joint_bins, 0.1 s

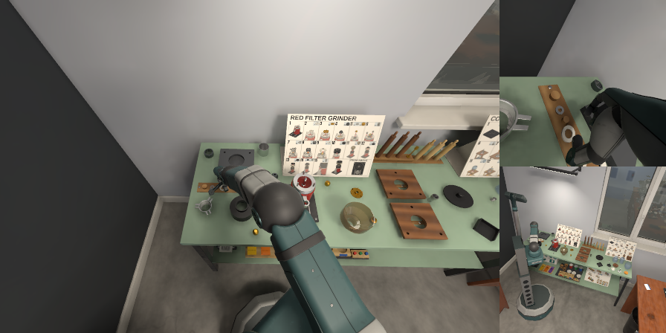R joints -76 69 71 4 0, 211 687 39, 0 0 -100, 24 97 0, 26, tips 16 18 107, 16 75 107, 6 43 74. Torso joints 719. Base. Head 49 54. Camera -12 229 861, 38 44 -81, 76 -65 0

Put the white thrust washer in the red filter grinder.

128 128 128 128 128 70 128 128 128 128 128 128 128 128 128 128 128 128 128 128 128
